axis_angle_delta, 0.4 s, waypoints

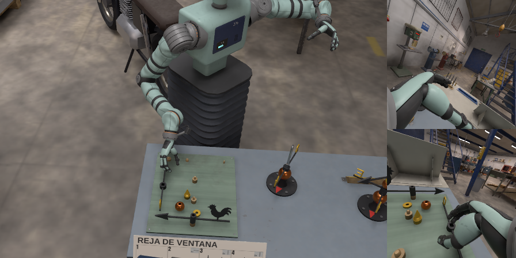R 252 -467 849, 50 5 -86, 9 -100 0, 38, tips 13 14 104, 20 65 106, 6 65 105. L 451 119 1322, 13 -94 -31, -99 -13 -3, 81, tips 13 10 103, 18 -89 104, 3 -89 105. Base. Camera 1112 -1195 2124, -52 51 -68, 67 74 4

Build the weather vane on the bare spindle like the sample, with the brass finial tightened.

right position: -3.7 -4.8 -2.8; rotation: -0.02 0.01 -1.00 13.6; gripper: 3.8; thumb: 0.0 0.0 0.0; index: 0.0 0.0 0.0; middle: 0.0 0.0 0.0
left position: 0.0 0.0 0.0; rotation: 0.73 -0.63 0.28 0.1
base: 0.0 0.0 0.0
